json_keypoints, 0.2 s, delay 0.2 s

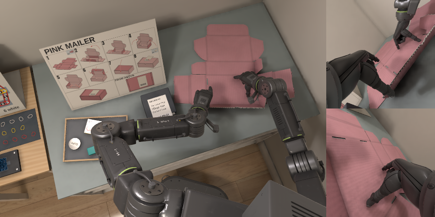R 623 -35 810, 0 0 -100, 71 70 1, 63, tips 12 -13 102, 12 89 104, 5 37 62, -8 34 56, -18 33 50. L 498 107 877, 34 -4 -94, -93 9 -34, 61, tips 12 11 103, 13 -89 104, 5 -37 62, -8 -33 56, -18 -33 50. Base. Camera 110 186 1888, 29 7 -95, 26 -97 0
{"right": {"points": [622.2, -35.5, 930.2, 593.3, -64.0, 810.0, 652.1, -6.0, 810.4], "thumb": [12.3, -12.5, 102.5], "index": [12.3, 88.8, 103.8], "middle": [5.2, 36.5, 62.4], "ring": [-8.2, 34.1, 55.6], "little": [-17.9, 33.0, 50.2]}, "left": {"points": [457.5, 111.1, 990.0, 460.5, 110.6, 863.4, 536.2, 103.0, 891.1], "thumb": [12.4, 10.7, 103.1], "index": [12.6, -89.0, 103.8], "middle": [5.3, -36.7, 62.5], "ring": [-8.4, -33.4, 56.3], "little": [-17.6, -32.9, 50.1]}, "base": [0.0, 0.0, 0.000]}

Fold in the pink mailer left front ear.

{"right": {"points": [621.4, -36.1, 919.3, 597.4, -59.7, 799.2, 645.8, -12.1, 799.4], "thumb": [13.2, -10.3, 103.2], "index": [12.5, 88.9, 104.0], "middle": [5.2, 36.5, 62.5], "ring": [-8.2, 34.1, 55.7], "little": [-18.0, 32.5, 50.0]}, "left": {"points": [458.5, 111.7, 987.4, 461.3, 111.3, 860.8, 537.2, 103.7, 888.5], "thumb": [12.3, 11.0, 103.7], "index": [13.0, -89.3, 103.8], "middle": [5.0, -37.0, 62.6], "ring": [-8.5, -33.3, 56.5], "little": [-17.4, -32.9, 50.1]}, "base": [-0.1, 0.2, 0.000]}
